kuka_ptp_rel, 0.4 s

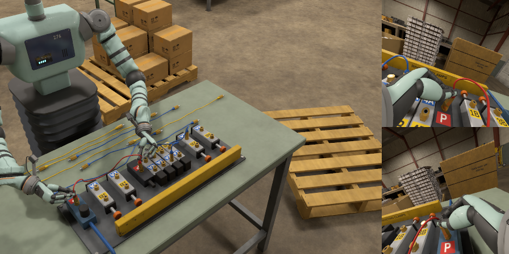R joints 24 19 6 77 81 -53 35, 591 -226 106, 28 87 -41, 95 -30 1, 0, tips 14 32 106, 15 43 106, 5 38 53. L joints 31 18 -29 81 21 -32 101, 602 49 102, 39 -82 -41, -90 -43 -1, 0, tips 24 -33 105, 15 -39 104, 6 -37 58. Torso joints 351. Base. Camera 1430 -464 1036, -58 52 -63, 66 75 2

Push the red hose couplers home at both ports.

R: PTP_REL {A1 -0.04, A2 0.00, A3 -0.01, A4 0.10, A5 -0.03, A6 -0.01, A7 0.06}
L: PTP_REL {A1 -0.01, A2 0.19, A3 0.15, A4 0.76, A5 0.38, A6 -0.78, A7 0.15}
L: GRIP(0.1)
L: SET_thumb({thumb_x 4.1, thumb_y -0.4, thumb_z 0.5})
